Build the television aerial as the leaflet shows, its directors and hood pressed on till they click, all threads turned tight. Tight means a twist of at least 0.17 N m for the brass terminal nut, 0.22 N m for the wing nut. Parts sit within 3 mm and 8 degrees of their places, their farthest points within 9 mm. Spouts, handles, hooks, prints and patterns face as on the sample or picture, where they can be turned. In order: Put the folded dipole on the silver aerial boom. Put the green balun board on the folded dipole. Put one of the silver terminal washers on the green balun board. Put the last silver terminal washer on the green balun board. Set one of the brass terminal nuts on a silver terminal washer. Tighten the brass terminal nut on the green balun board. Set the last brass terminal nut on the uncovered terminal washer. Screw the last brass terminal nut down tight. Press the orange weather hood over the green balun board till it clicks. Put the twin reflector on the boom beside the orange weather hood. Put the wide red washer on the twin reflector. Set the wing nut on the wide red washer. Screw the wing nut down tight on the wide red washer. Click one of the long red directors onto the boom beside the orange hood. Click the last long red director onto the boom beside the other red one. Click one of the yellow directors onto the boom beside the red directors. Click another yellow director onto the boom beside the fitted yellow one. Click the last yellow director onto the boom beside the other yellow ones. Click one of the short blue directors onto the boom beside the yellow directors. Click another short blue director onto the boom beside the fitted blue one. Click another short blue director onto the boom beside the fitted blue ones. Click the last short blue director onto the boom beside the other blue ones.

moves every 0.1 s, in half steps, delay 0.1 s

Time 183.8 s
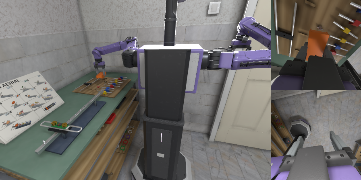C527 R673566476500600500596500473094e674543398 L411606543500600501599500487053e493535534

L470450318498456499500e464468493
L471454316498454499500e453472492
L474456315498452499500e441476491
L474458313498450499500e426482489
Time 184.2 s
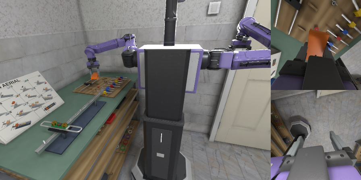C527 R673566476500600500596500473094e674542398 L407598516500600501599500510053e489530532

L476462314498448499500e413486485
L477466312498448499500e400488479
L479468313498448499500e389490470
L480472311497446501500e380492459
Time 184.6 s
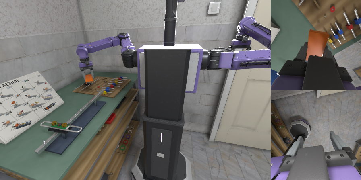C527 R673566476500600500596500473094e674543398 L403592487500600501593499537053e476527530

L481474309497446501500e373498447
L483478308499448502500e366502433
L483482308500448500500e362508421
L486486307498450499500e363514405
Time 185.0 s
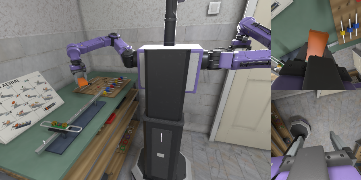C527 R673566476500600500596500473094e674543398 L400588459500600501579499561053e458525523

L486490307498450499500e368522393
L488496306497452501500e375532378
L490502307497454501500e382554368
L495512307497456501500e389590358
